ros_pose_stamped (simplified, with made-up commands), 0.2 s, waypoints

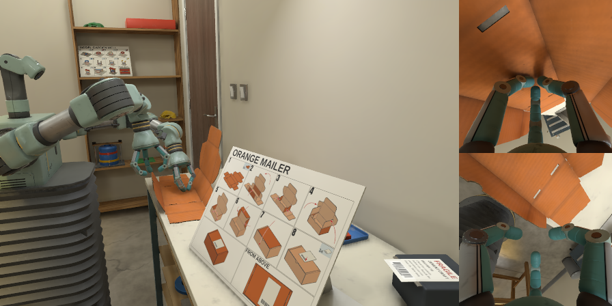R 436 -124 133, 14 -14 -98, 15 -98 16, 46, tips 0 -31 133, 27 16 133, -27 16 133. L 564 9 20, 13 -46 -88, 99 6 12, 8, tips 0 12 147, 9 -5 146, -11 -6 146. Base. Camera 408 -1239 451, 26 94 -23, 96 -27 -2
right_pose: {position: {x: 0.4360, y: -0.1237, z: 0.1332}, orientation: {x: 0.992, y: 0.081, z: 0.063, w: 0.074}}
right_gripper: {position: 0.0465}
right_thumb: {thumb_x: 0.0000, thumb_y: -0.0313, thumb_z: 0.1328}
right_index: {index_x: 0.0269, index_y: 0.0158, index_z: 0.1327}
right_middle: {middle_x: -0.0269, middle_y: 0.0158, middle_z: 0.1327}
left_pose: {position: {x: 0.5638, y: 0.0091, z: 0.0198}, orientation: {x: 0.677, y: 0.694, z: -0.120, w: 0.214}}
left_gripper: {position: 0.0075}
left_thumb: {thumb_x: 0.0000, thumb_y: 0.0121, thumb_z: 0.1466}
left_index: {index_x: 0.0094, index_y: -0.0054, index_z: 0.1457}
left_middle: {middle_x: -0.0106, middle_y: -0.0061, middle_z: 0.1463}
base: {forward: 0.0000, left: 0.0000, turn_left: 0.000}

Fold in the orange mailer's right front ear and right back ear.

right_pose: {position: {x: 0.4490, y: -0.1655, z: 0.1392}, orientation: {x: 0.984, y: -0.147, z: -0.058, w: 0.076}}
right_gripper: {position: 0.0466}
right_thumb: {thumb_x: 0.0000, thumb_y: -0.0313, thumb_z: 0.1327}
right_index: {index_x: 0.0270, index_y: 0.0157, index_z: 0.1330}
right_middle: {middle_x: -0.0270, middle_y: 0.0157, middle_z: 0.1330}
left_pose: {position: {x: 0.5616, y: 0.0106, z: 0.0058}, orientation: {x: 0.677, y: 0.696, z: -0.123, w: 0.206}}
left_gripper: {position: 0.0366}
left_thumb: {thumb_x: 0.0000, thumb_y: 0.0125, thumb_z: 0.1470}
left_index: {index_x: 0.0484, index_y: -0.0244, index_z: 0.1536}
left_middle: {middle_x: -0.0108, middle_y: -0.0064, middle_z: 0.1464}
base: {forward: 0.0001, left: 0.0002, turn_left: 0.000}
